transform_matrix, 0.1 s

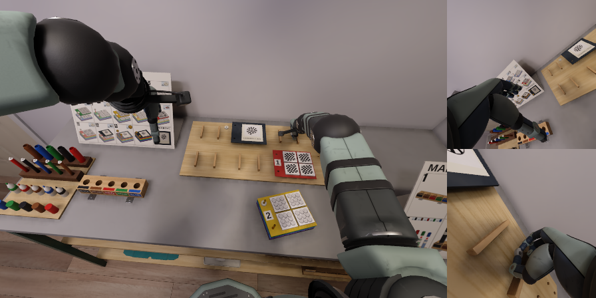R 664 -449 806, 1 -15 -99, 96 -28 5, 5, tips 15 26 90, 15 51 91, 6 36 56, -8 32 49. L 475 61 1153, 0 0 -100, -100 0 0, 81, tips 13 10 103, 18 -89 104, 3 -89 105, -11 -90 102. Base. Camera 129 -17 1457, 62 -13 -77, -21 -98 0
right matrix: 0.283 0.959 0.008 0.664 0.949 -0.279 -0.151 -0.449 -0.142 0.050 -0.989 0.806; gripper: 0.005; thumb: 0.015 0.026 0.090; index: 0.015 0.051 0.091; middle: 0.006 0.036 0.056; ring: -0.008 0.032 0.049
left matrix: 0.000 -1.000 -0.002 0.475 -1.000 0.000 0.002 0.061 -0.002 0.002 -1.000 1.153; gripper: 0.081; thumb: 0.013 0.010 0.103; index: 0.018 -0.089 0.104; middle: 0.003 -0.089 0.105; ring: -0.011 -0.090 0.102
base: 0.000 0.000 0.000

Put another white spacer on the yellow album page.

right matrix: 0.282 0.959 0.007 0.665 0.949 -0.278 -0.151 -0.449 -0.142 0.050 -0.989 0.809; gripper: 0.000; thumb: 0.015 0.028 0.089; index: 0.016 0.048 0.089; middle: 0.006 0.036 0.057; ring: -0.008 0.032 0.050
left matrix: 0.000 -1.000 -0.003 0.476 -1.000 0.000 0.001 0.061 -0.001 0.003 -1.000 1.153
